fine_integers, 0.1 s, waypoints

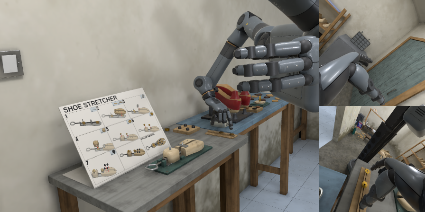R 227 -457 54, 1 0 -100, -55 84 -1, 65, tips 17 -10 123, 28 99 125, 6 44 75, -13 40 67. L 375 424 429, 88 -48 -5, -48 -88 1, 96, tips 17 13 122, 29 -106 123, 6 -107 125, -18 -107 121. Base. Camera 532 894 465, -1 -98 -22, -100 3 -6
22698,-45704,5384,-8937,29982,-62,6535,1729,-1013,12268,2839,9936,12488,560,4409,7531,-1311,4029,6671,37491,42430,42896,19970,-4969,18859,9600,1685,1263,12196,2906,-10595,12350,560,-10688,12460,-1799,-10703,12098,0,0,0

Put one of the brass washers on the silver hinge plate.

22711,-45696,4723,-8969,29922,-194,5089,1676,63,12315,2740,8644,12017,560,4386,7557,-1328,4028,6682,37522,42414,42893,19971,-4969,18859,9600,1683,1261,12197,2905,-10594,12350,560,-10686,12460,-1799,-10705,12098,-62,-4,-1
